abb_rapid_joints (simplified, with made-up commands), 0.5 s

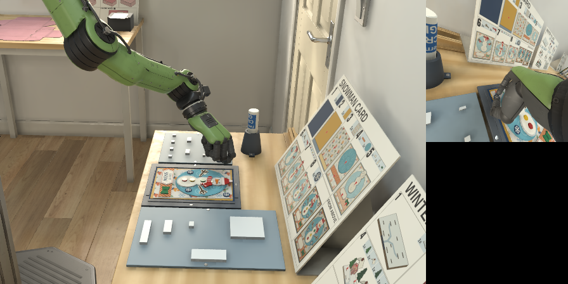R joints -14 41 72 -69 112, 258 -590 21, 2 -9 -100, -25 -97 8, 4, tips 18 33 106, 18 60 108, 7 44 67, -10 42 59. Torso joints 854. Base. Camera -724 -1135 645, 77 45 -45, 51 -86 2
MoveAbsJ [-14.4,40.9,72.4,-69.3,111.5], v10, fine, tool0;
g_MoveTo 4.0;
Set_thumb [17.8,32.6,106.4];
Set_index [18.1,59.6,108.0];
Set_middle [6.6,43.5,67.0];
Set_ring [-9.9,41.7,59.5];
Set_torso [853.9];
Set_base [0.0,0.0,0.0];

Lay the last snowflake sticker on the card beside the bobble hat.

MoveAbsJ [-14.2,40.8,72.4,-69.5,111.4], v60, fine, tool0;
g_MoveTo 1.2;
Set_thumb [17.6,33.7,105.4];
Set_index [18.2,56.6,106.3];
Set_middle [6.6,43.6,67.1];
Set_ring [-10.0,41.6,59.6];
Set_base [26.1,-1.0,-4.6];
